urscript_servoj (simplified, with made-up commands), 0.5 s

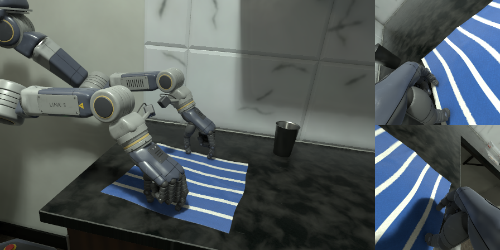R joints -42 62 60 57 -53 -60 5, 674 -65 855, 0 0 -100, 99 -15 0, 33, tips 15 14 125, 15 80 125, 6 44 74, -10 40 66, -22 39 60. L joints 16 58 -36 51 29 -64 3, 708 191 855, 0 0 -100, -99 15 0, 33, tips 15 -14 125, 15 -80 125, 6 -44 75, -10 -40 66, -21 -39 60. Torso joints 543. Camera 795 -523 1219, -17 92 -36, 98 20 7
right: servoj([-0.7357, 1.0819, 1.0396, 1.0028, -0.9218, -1.0432, 0.0786])
right: rq_move(168)
right: set_thumb([0.015, 0.014, 0.125])
right: set_index([0.015, 0.080, 0.125])
right: set_middle([0.006, 0.044, 0.074])
right: set_ring([-0.010, 0.040, 0.066])
right: set_little([-0.022, 0.039, 0.060])
left: servoj([0.2854, 1.0064, -0.6319, 0.8909, 0.4991, -1.1184, 0.0538])
left: rq_move(166)
left: set_thumb([0.015, -0.014, 0.125])
left: set_index([0.015, -0.080, 0.125])
left: set_middle([0.006, -0.044, 0.075])
left: set_ring([-0.010, -0.040, 0.066])
left: set_little([-0.021, -0.039, 0.060])
set_torso([0.543])

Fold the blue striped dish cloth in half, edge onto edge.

right: servoj([-0.7299, 1.0810, 1.0390, 0.9936, -0.9166, -1.0386, 0.0706])
right: rq_move(165)
right: set_thumb([0.015, 0.013, 0.125])
right: set_little([-0.021, 0.039, 0.060])
left: servoj([0.2826, 1.0017, -0.6319, 0.8780, 0.4978, -1.1033, 0.0499])
left: rq_move(167)
left: set_ring([-0.010, -0.040, 0.065])
left: set_little([-0.021, -0.039, 0.059])
